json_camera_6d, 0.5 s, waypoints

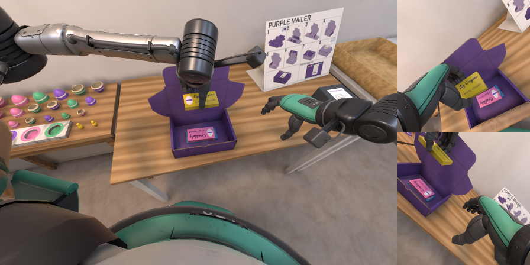R 230 -28 438, -4 39 92, -40 -85 35, 80, tips 15 -1 124, 21 94 126, 4 94 125, -12 95 122, -28 96 107. L 4 -103 430, 2 52 86, 13 85 -51, 49, tips 15 -14 124, 21 -77 125, 4 -77 125, -13 -77 121, -27 -74 109. Base. Head 13 52. Camera 538, -2 -54 -84
{"right": {"position": [0.230, -0.028, 0.438], "rotation": [-0.914, 0.359, -0.188, -0.404, -0.847, 0.346], "gripper": 0.080, "thumb": [0.015, -0.001, 0.124], "index": [0.021, 0.094, 0.126], "middle": [0.004, 0.094, 0.125], "ring": [-0.012, 0.095, 0.122], "little": [-0.028, 0.096, 0.107]}, "left": {"position": [0.004, -0.103, 0.430], "rotation": [0.991, -0.121, 0.053, 0.131, 0.848, -0.513], "gripper": 0.049, "thumb": [0.015, -0.014, 0.124], "index": [0.021, -0.077, 0.125], "middle": [0.004, -0.077, 0.125], "ring": [-0.013, -0.077, 0.121], "little": [-0.027, -0.074, 0.109]}, "base": [0.000, 0.000, 0.000], "head": [0.222, 0.916]}

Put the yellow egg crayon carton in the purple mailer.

{"right": {"position": [0.230, -0.027, 0.438], "rotation": [-0.914, 0.358, -0.190, -0.404, -0.847, 0.347], "gripper": 0.080, "thumb": [0.015, -0.001, 0.125], "index": [0.021, 0.094, 0.126], "middle": [0.004, 0.094, 0.125], "ring": [-0.012, 0.095, 0.122], "little": [-0.027, 0.096, 0.107]}, "left": {"position": [0.009, -0.046, 0.523], "rotation": [0.990, -0.128, 0.060, 0.141, 0.843, -0.519], "gripper": 0.034, "thumb": [0.015, -0.030, 0.122], "index": [0.021, -0.068, 0.124], "middle": [0.004, -0.072, 0.124], "ring": [-0.013, -0.075, 0.122], "little": [-0.027, -0.074, 0.109]}, "base": [0.000, 0.000, 0.000], "head": [0.222, 0.916]}
